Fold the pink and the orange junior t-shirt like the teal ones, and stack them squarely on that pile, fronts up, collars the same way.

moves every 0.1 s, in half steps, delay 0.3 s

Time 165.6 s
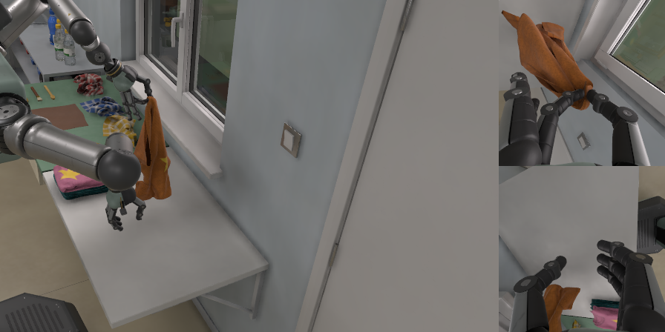C534 R429775559518598511409520465047t500466645i523532647m500531647r477532647e438674488 L430703638563574524542442570001t500516644i523413641m500497646r477422645e341627674

hold
hold
hold
hold
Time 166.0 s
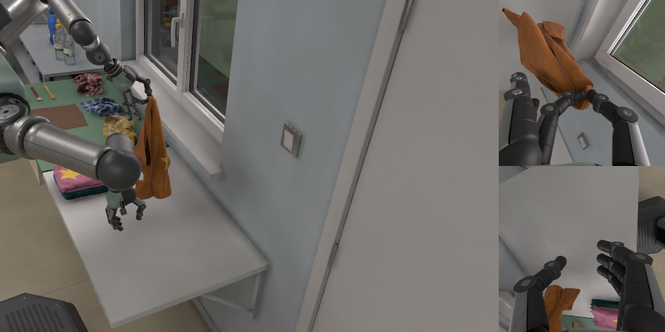C534 R429775559518598511409520465047t500466645i523532647m500531647r477532647e438674488 L430703638563574524542442570001t500516644i523413641m500497646r477422645e341627674

hold
hold
R502496507504500501500
R506494513507500505500
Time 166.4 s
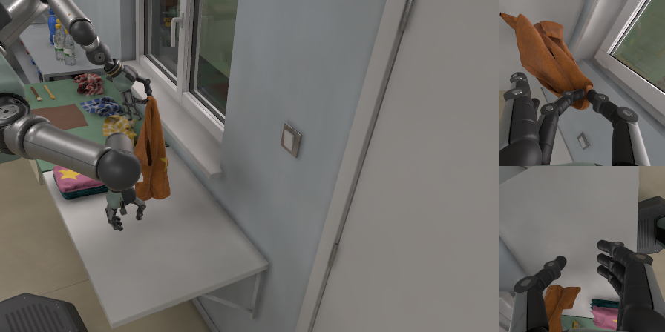C534 R429775559518598511409520465047t500466645i523532647m500531647r477532647e438674488 L430703638563574524542442570001t500516644i523413641m500497646r477422645e341627674

R509490521512498509500e482514468
R516488527517496511500
R519486535520496514500
R523484541524496515500
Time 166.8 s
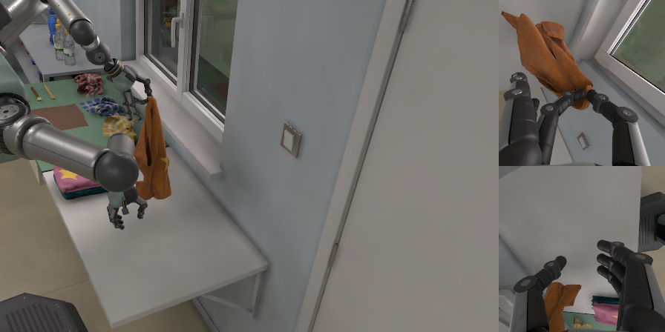C534 R430774561515598514408519465047t500466645i523532647m500531647r477532647e437675486 L430703638563574524542442570001t500516644i523413641m500497646r477422645e341627674

R526484546528496517500
R525484543527496519500
R525482543525494518500
R525484543526494516500
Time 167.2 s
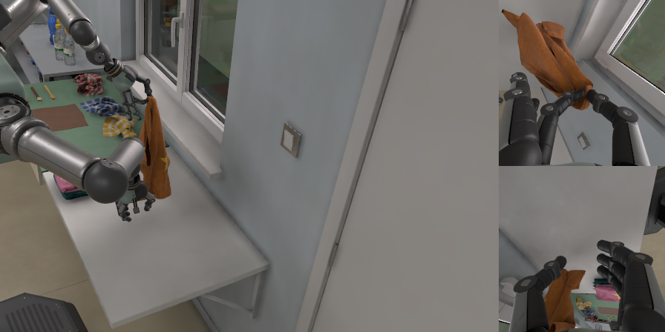C534 R435772569504595530407515466047t500466645i523532647m500531647r477532647e432677479 L430703638563574524542442570001t500516644i523413641m500497646r477422645e340627674

R524484545528496517500
R525484543526496516500
R522486538522496515500
R516488532519496511500
